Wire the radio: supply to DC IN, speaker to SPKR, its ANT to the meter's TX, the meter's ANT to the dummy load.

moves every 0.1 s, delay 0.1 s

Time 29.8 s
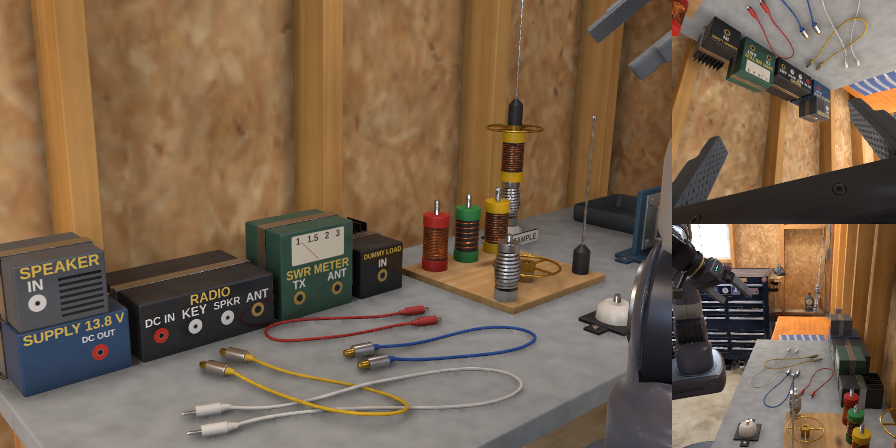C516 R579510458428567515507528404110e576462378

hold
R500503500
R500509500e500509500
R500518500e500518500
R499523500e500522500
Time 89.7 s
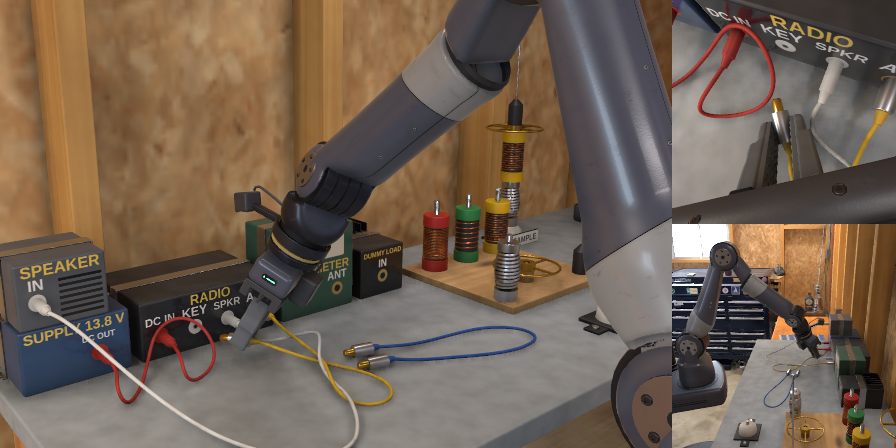C516 R476593455453587513527500596014e547485401

R521477515499519500500
R525480521499521500500
R527485527500522500500
R526490530500520500500
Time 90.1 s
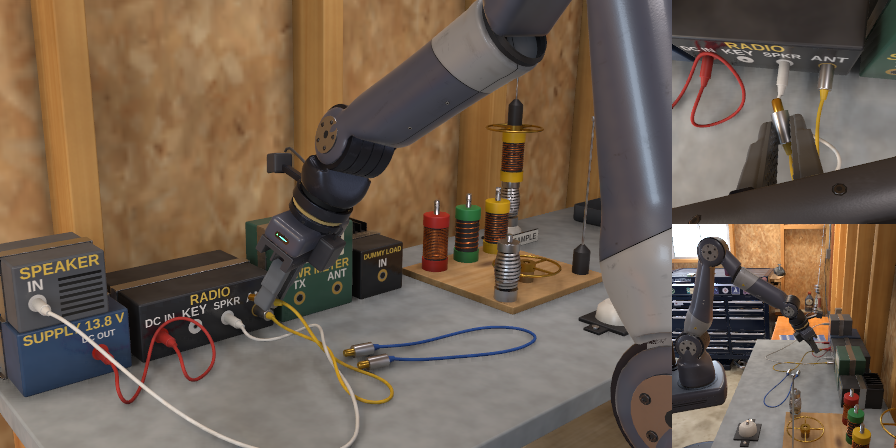C516 R484583461458587524551501586014e555481395

R524493531500517499500
R521495529500514499500
R518496526501512500500
R512498518501508500500
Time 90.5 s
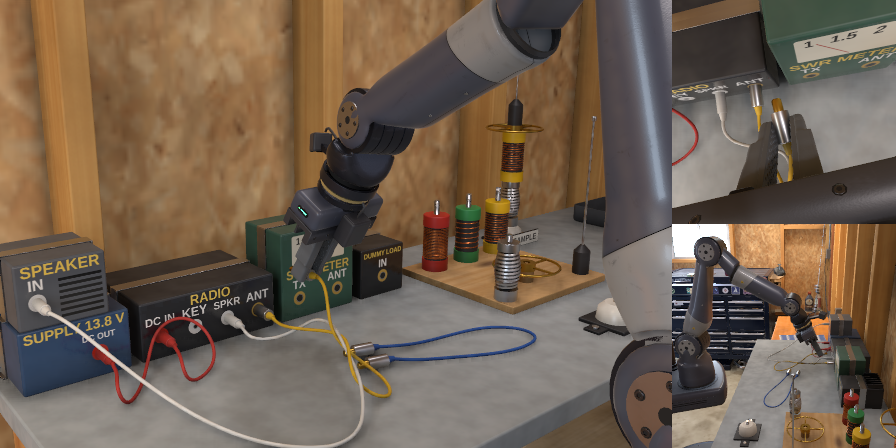C516 R495580474466588534572501569014e557481397

R507498511500505500500
R504499505
hold
hold
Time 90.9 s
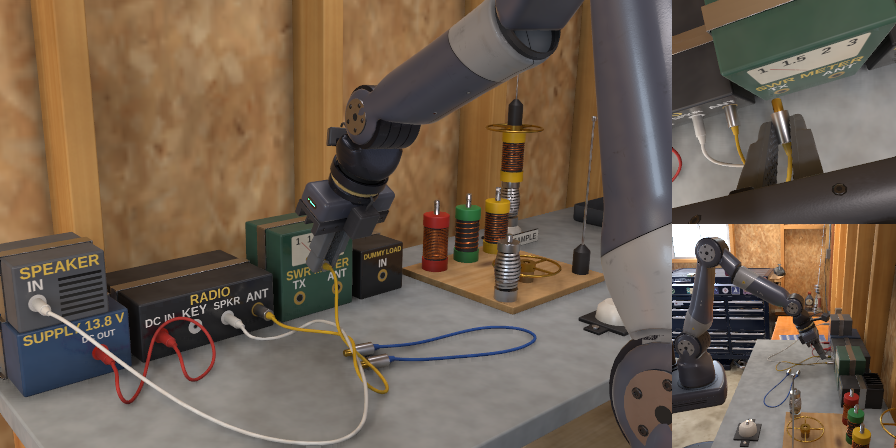C516 R498579480469587537578501563014e557482399

R500503500
R500507501
R499513501
R499519501501500500500
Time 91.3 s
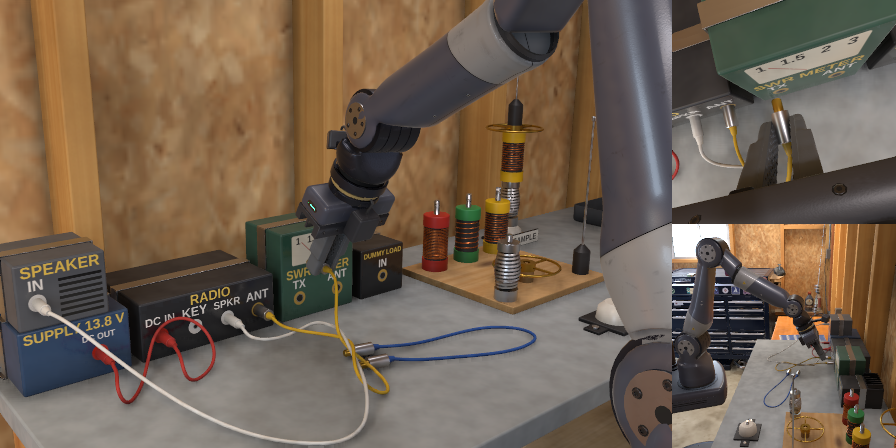C516 R498581480469587537578501563014e556482399

R499522501
R499521501
R498518502
R498515503
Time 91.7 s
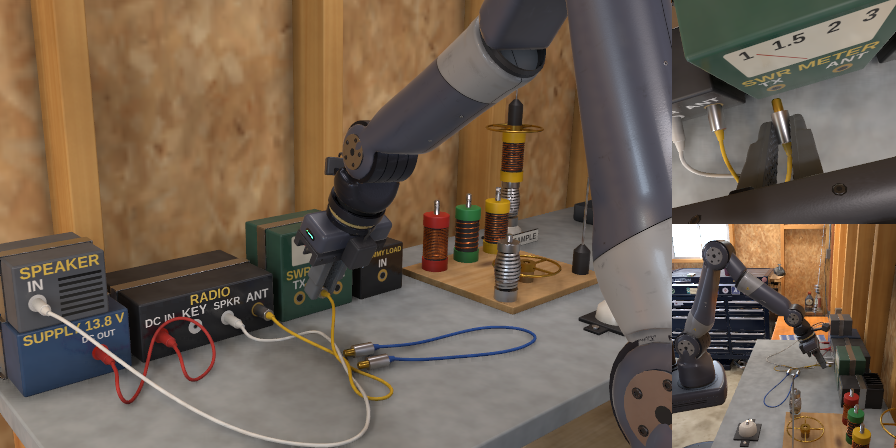C516 R498590481469587538578500563014e553484404

R497509504
R496503505
R495500506
R495500507
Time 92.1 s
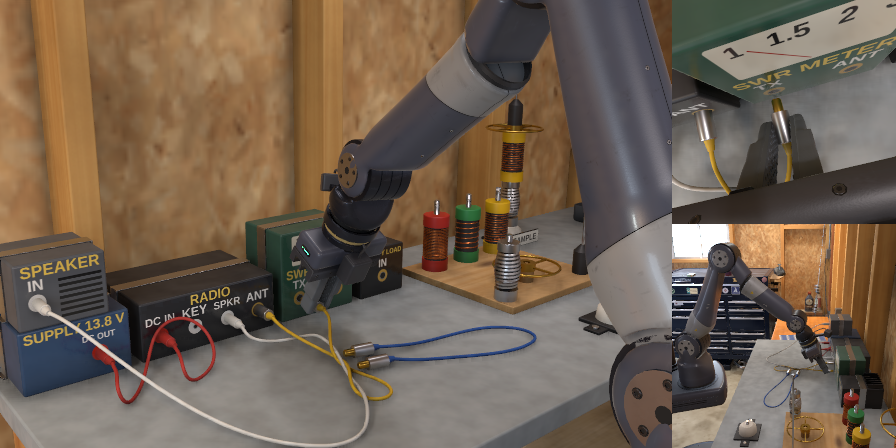C516 R496594483469587538578500563014e550486408

R495499507
R494499507
R493499509
R492499510
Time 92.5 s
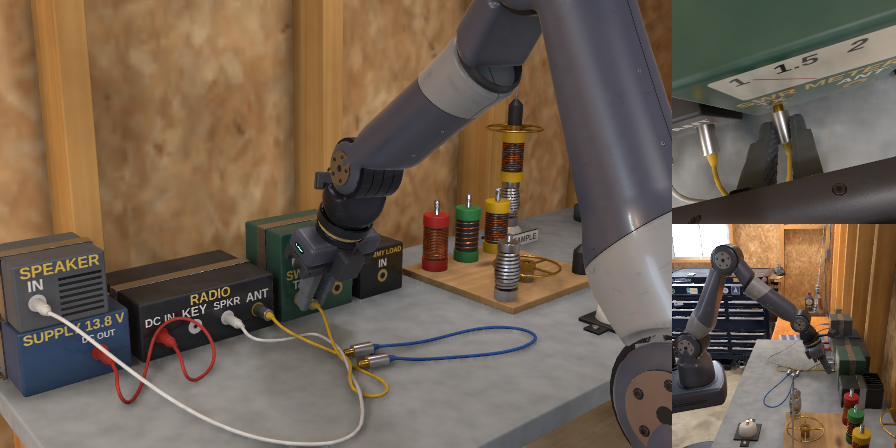C516 R494595485470588538578500563014e549488410

R491499511
R492499509
R493499508
hold
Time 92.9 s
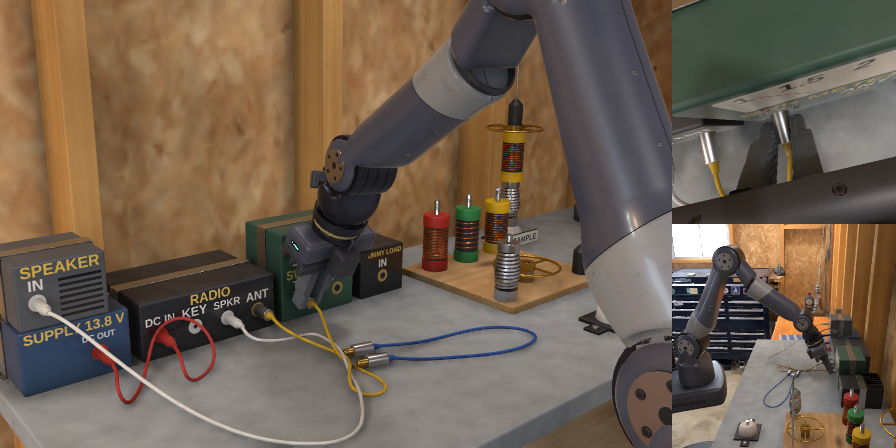C516 R493595486470588537578500563014e548489411

hold
R495499506
R497499504
R499499501
R501499499
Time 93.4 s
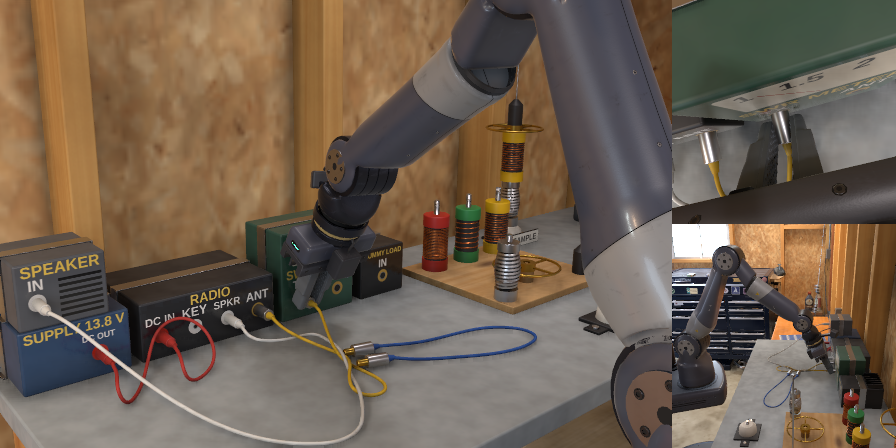C516 R493595486470588537578500563014e548488411

hold
R501499499
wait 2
R501499499500500500517
hold
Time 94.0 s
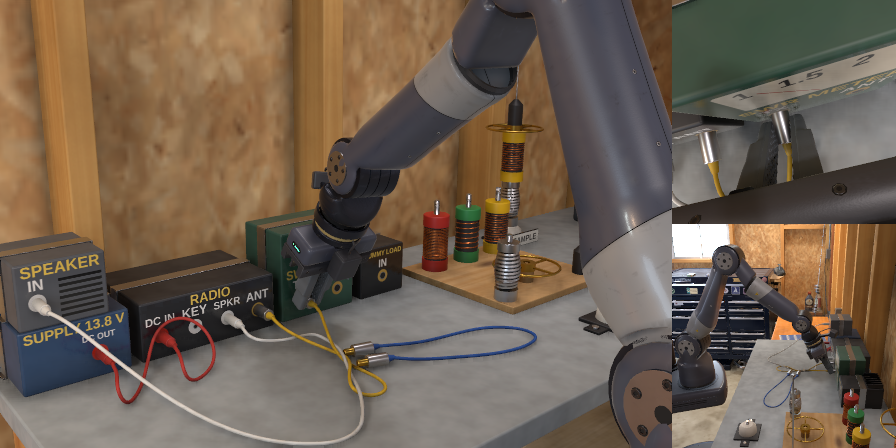C516 R493595486469587538578500563014e548488410

hold
hold
hold
hold
R501498499
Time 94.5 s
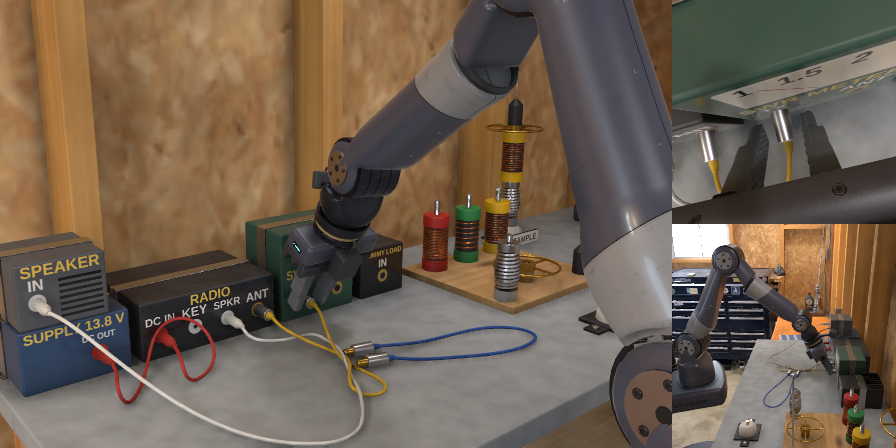C516 R494595486469587538578500563031e549488410

R502495498
R504490496
R506484493500499500500
R509480489500496500500
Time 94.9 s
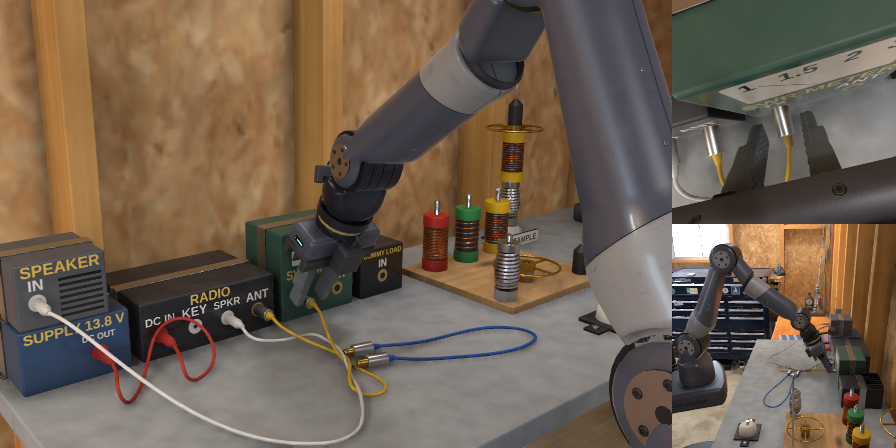C516 R495591485469587538578500563031e550487408

R511479486500492500500
R511483484500485500497
R512489482500478499500
R513495482500473499500
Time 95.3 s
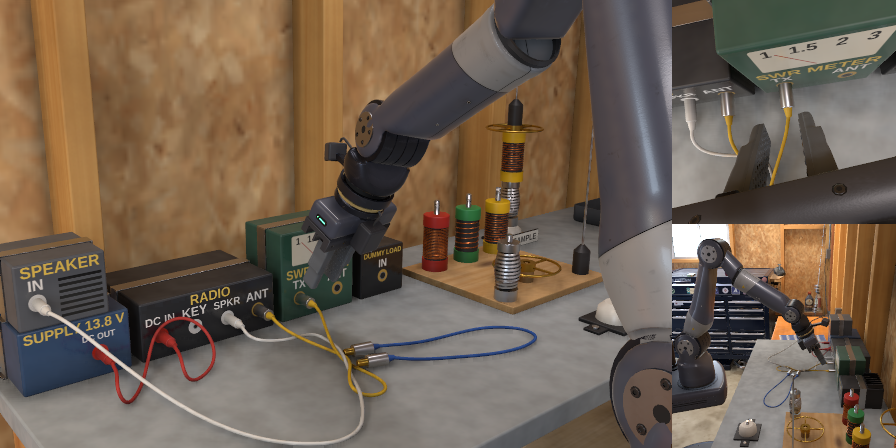C516 R499584479463587532566500575028e556483401

R513499481500468499500
R512503481500466499497
R512505481500465499500
R513507481500465499500
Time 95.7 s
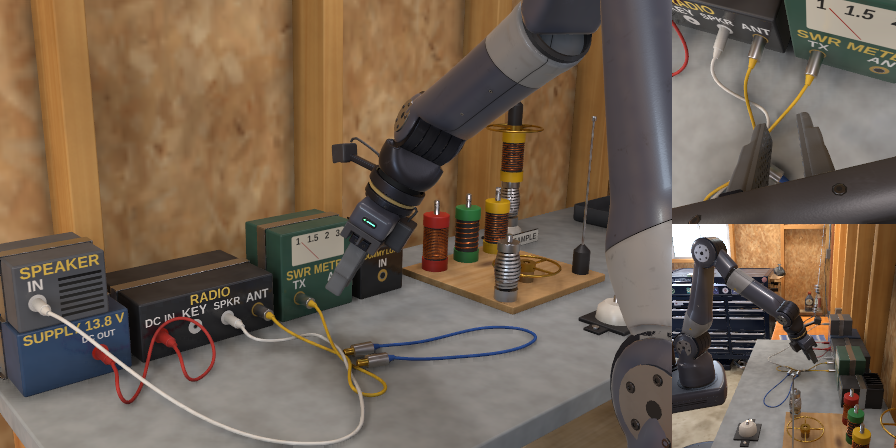C516 R505584470454588512524500597025e561482400

R512508482500466499500
R512509483500468499500
R511508485500471499500
R509507488500478499500
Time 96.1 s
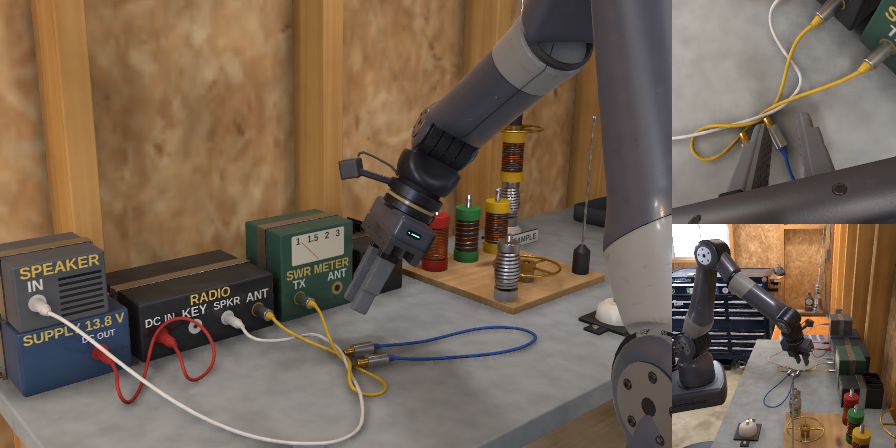C516 R510587462454588488474500597025e561483405

R505504492500486500500
R503502496500492500500
R502501498
hold
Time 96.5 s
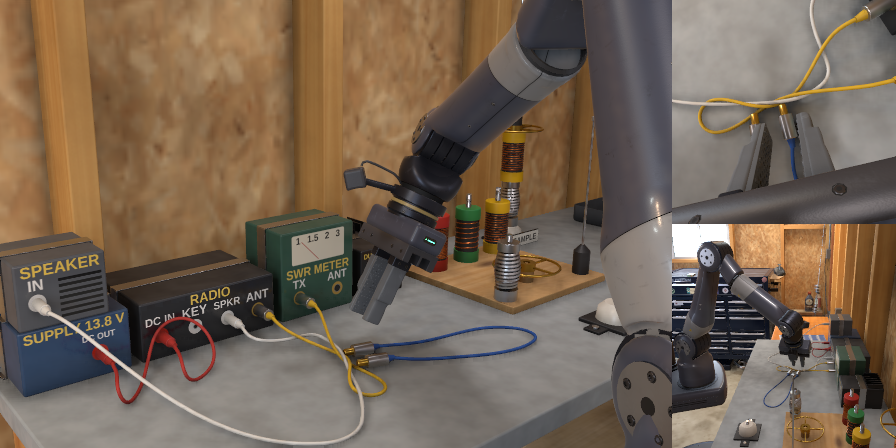C516 R512589460458588480456500590025e560484408

hold
hold
R500503500
R499508500
R498515500
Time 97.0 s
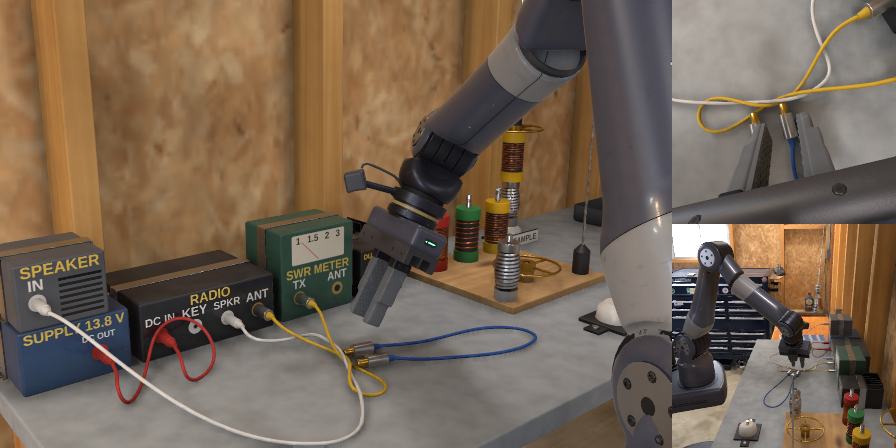C516 R512590460458588480456500590025e560485409

R498520499
R499519500
R500516500
R501511500
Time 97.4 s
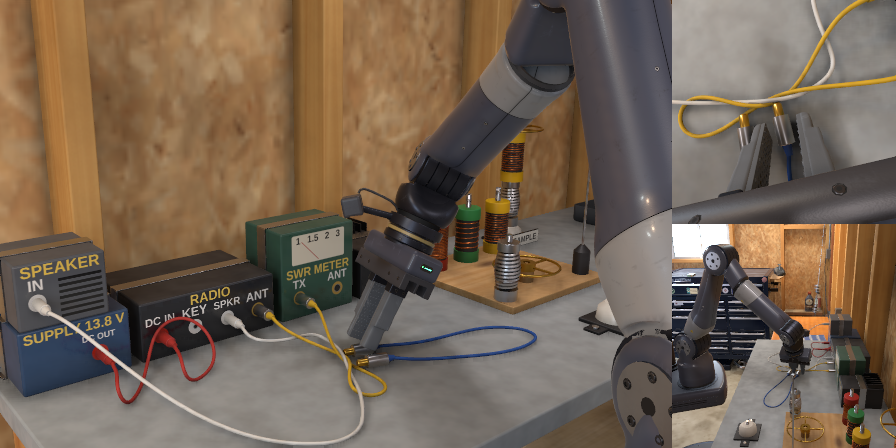C516 R511598460458588480456500590025e558487413

R500505499
hold
R500501499
R500501499500500500475
hold
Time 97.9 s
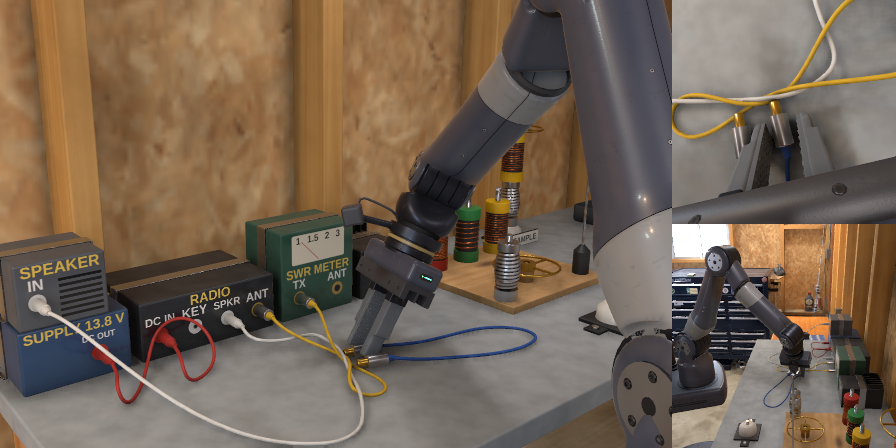C516 R511600460458588480456500590025e558488415

hold
hold
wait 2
R501498501
R502493502500502500500
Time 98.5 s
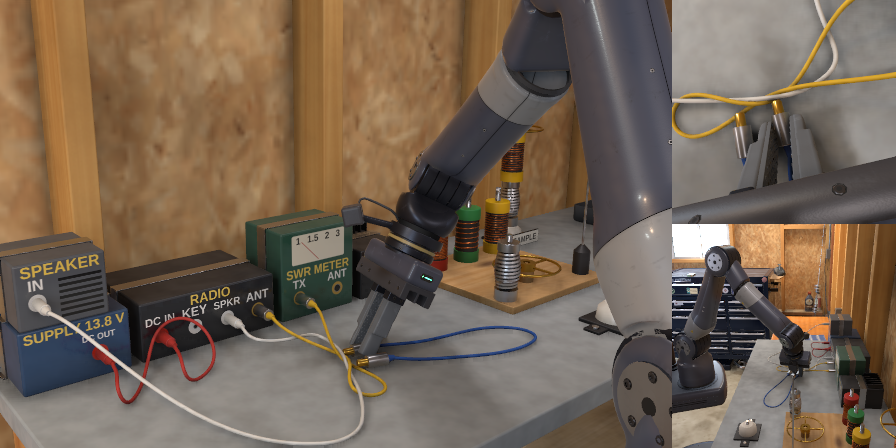C516 R511600459458588479456500590014e558488415

R504486503500505500500
R507480506500508500500
R509479512500513500500
R510480517500519500500
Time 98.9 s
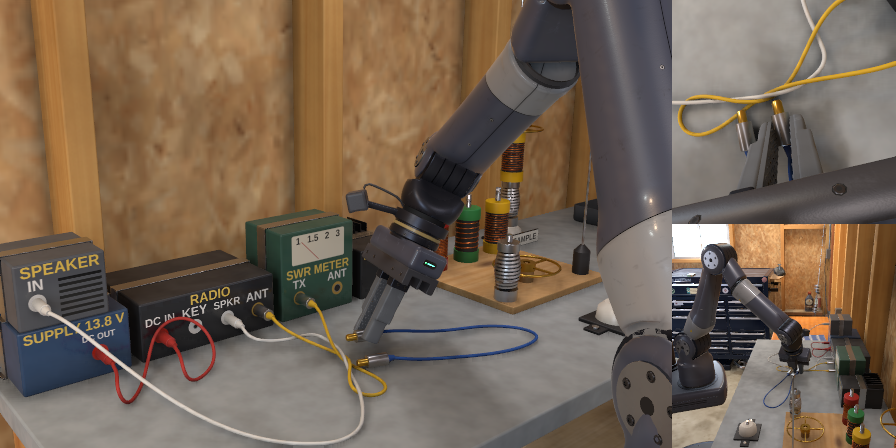C516 R513595461456588483463500593014e560486411

R511483522500524500500
R511486526500527500500
R511487528500529500500
R512488529501529500500
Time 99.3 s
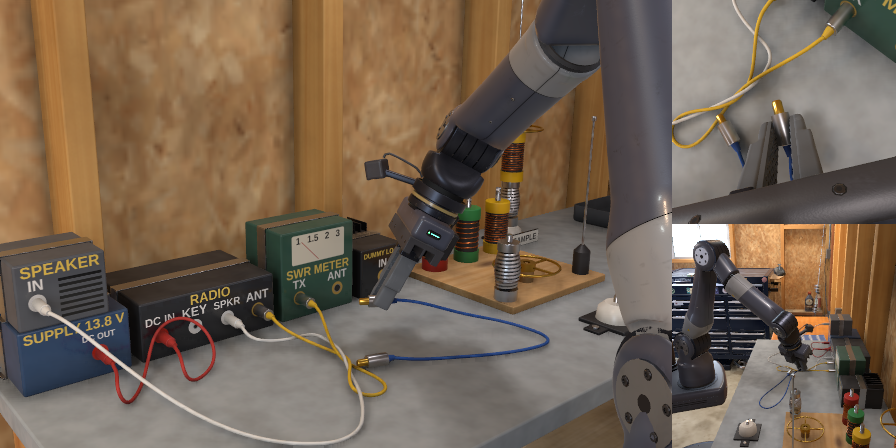C516 R517587471453588498497500600014e564483407

R512488531501529500500
R511489534500529500500
R511489538500529500500
R511490540500528500500
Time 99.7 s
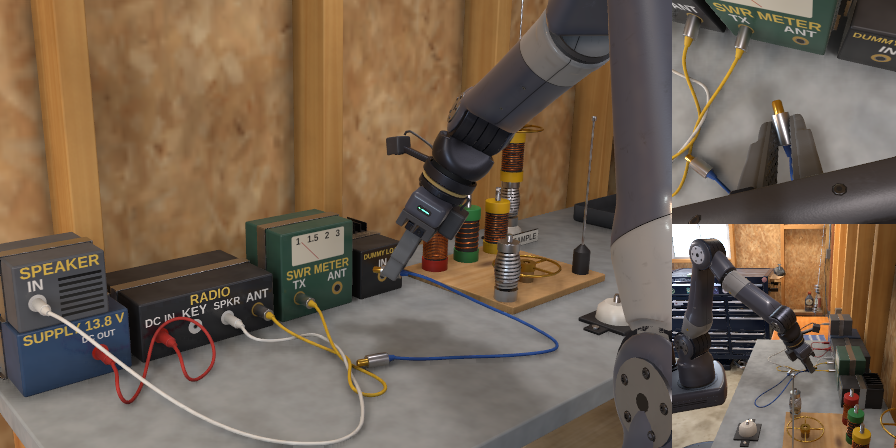C516 R522582485457589519540500592014e565483405

R510491538500526500500
R508493531500522500500
R506494522500516500500
R504497513500510500500
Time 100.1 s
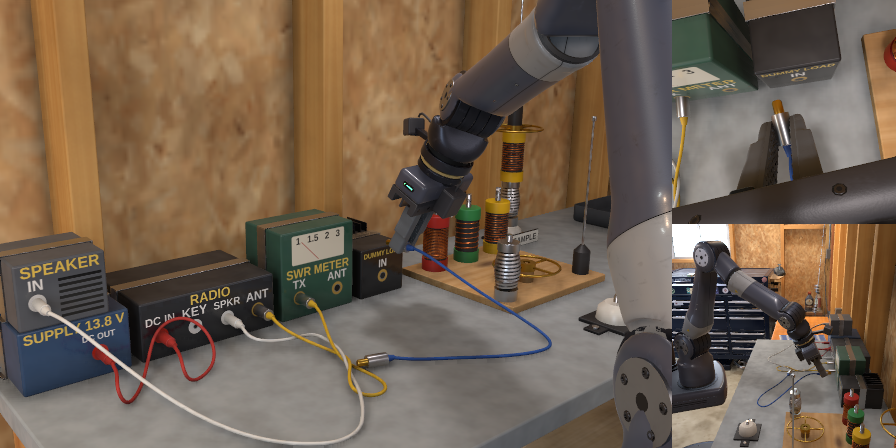C516 R527579501468589533571500570014e564484409

R502498506500505500500
hold
hold
hold
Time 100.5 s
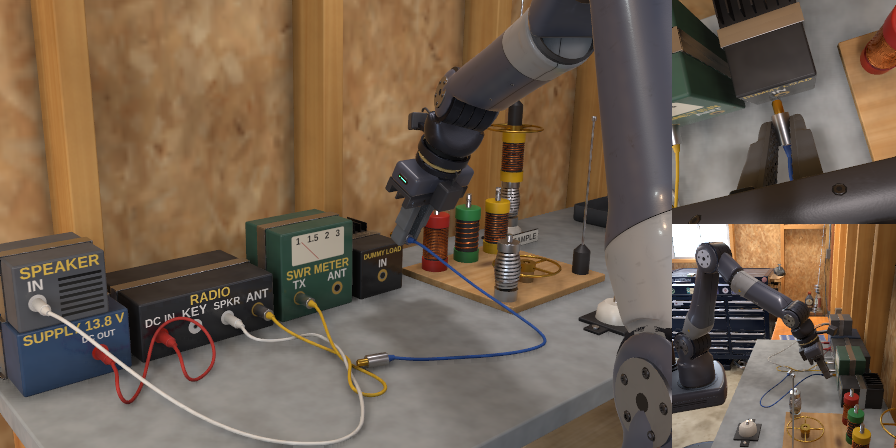C516 R528578505471589536578500563014e564485411

hold
R500503499
R500508499
R500515500
R500519501
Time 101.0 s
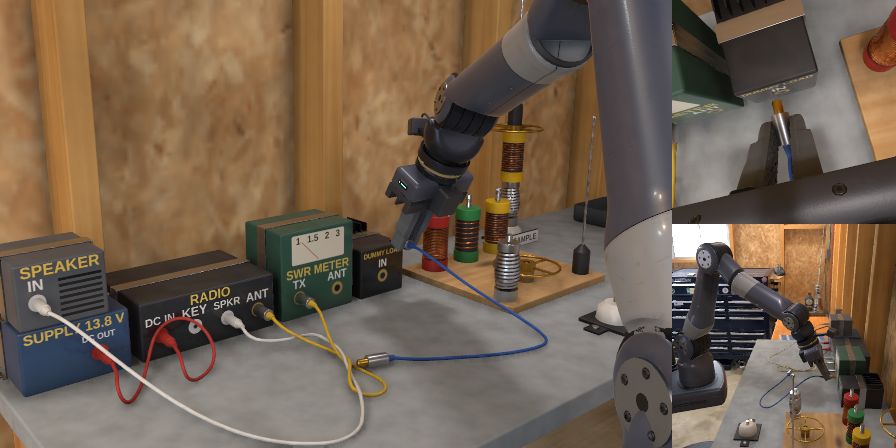C516 R528580504471589536578500563014e564485412

R500522501
R500523500
R499521501500500499500
R498517502
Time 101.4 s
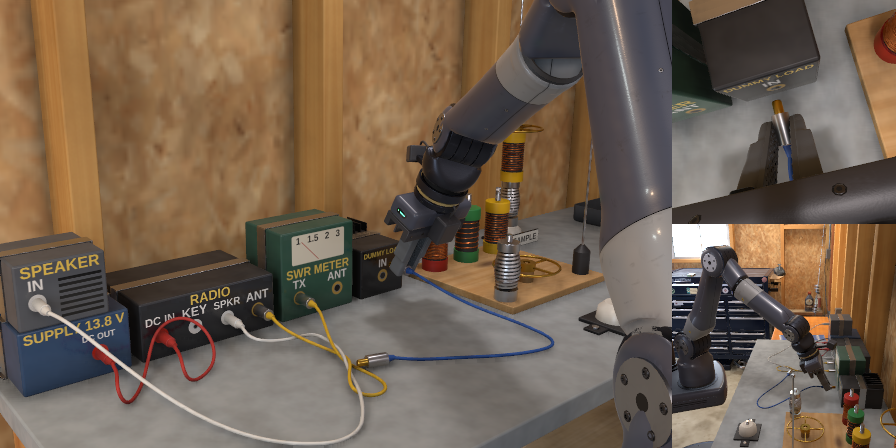C516 R527590505471589536578500563014e562488416

R497511503
R496505504
R495501506
R495499506
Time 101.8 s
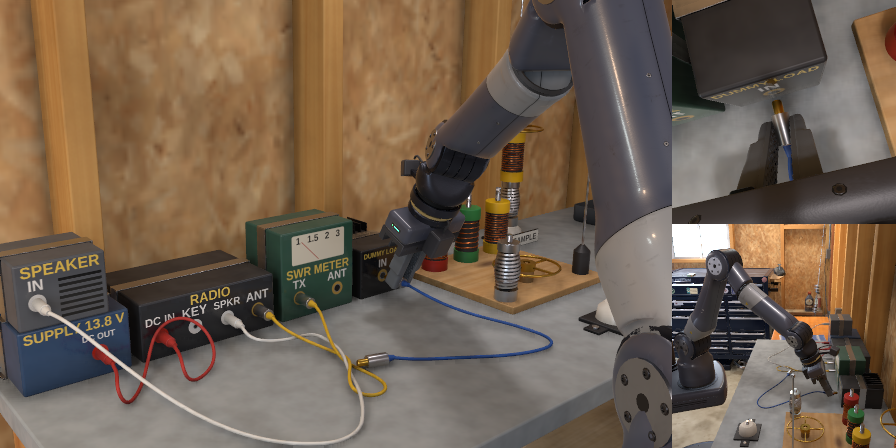C516 R526595507472589535578499563014e561490420

R494499506
R494499507
R493499508
R492499509500500501500
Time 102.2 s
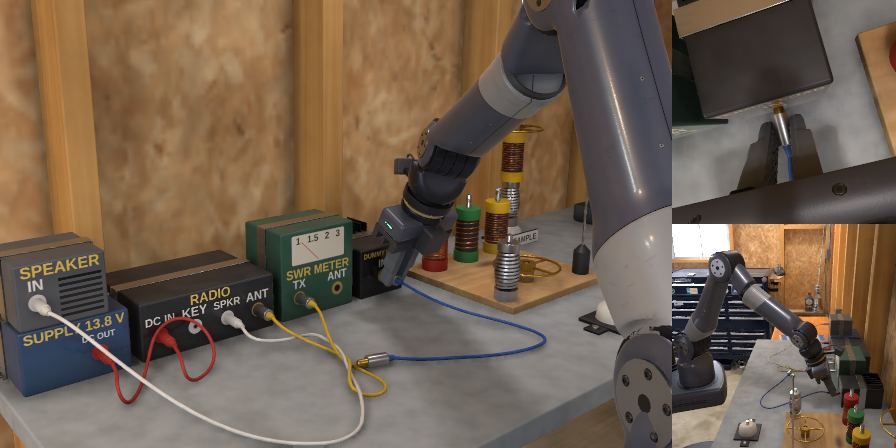C516 R524595509472590535578500563014e560492422

R492499510
R492499510
hold
R494499507
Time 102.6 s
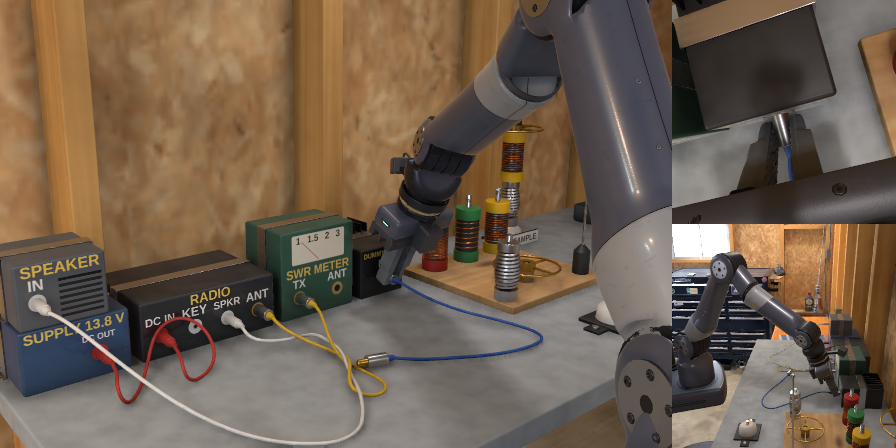C516 R523595510473590533578500563013e559493424

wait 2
R496499505
R498499502
R500499500
R502499498
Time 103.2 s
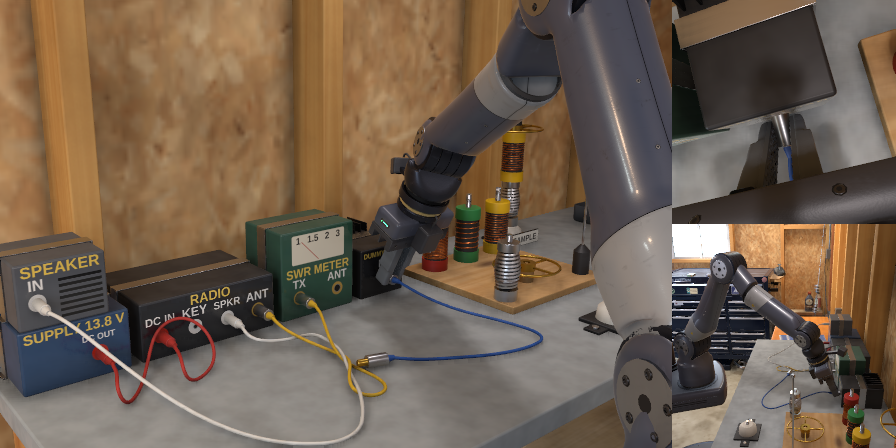C516 R523595510472590534578500563014e559493424

hold
hold
R501499498500500500517
hold
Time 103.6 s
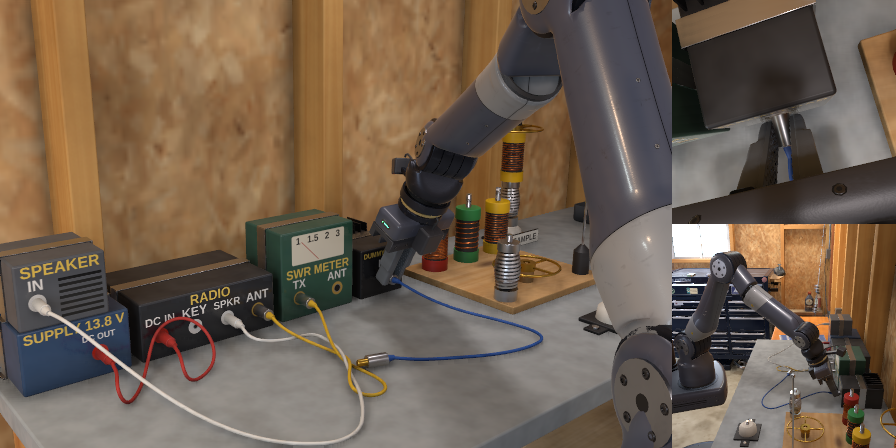C516 R523595510471589535578500563014e559492423

hold
R501500499
R501500499
R502497498
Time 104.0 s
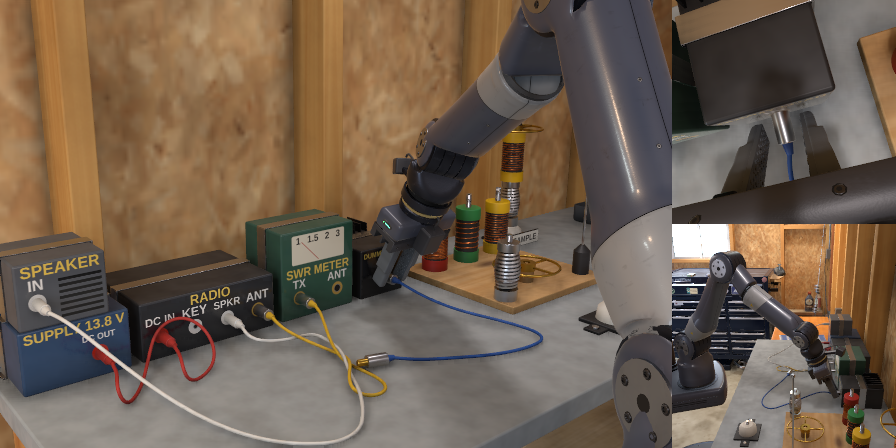C516 R523595510471589535578500563031e559492423

R503493497
R504486493
R506481489500499500500
R506479482500494500500
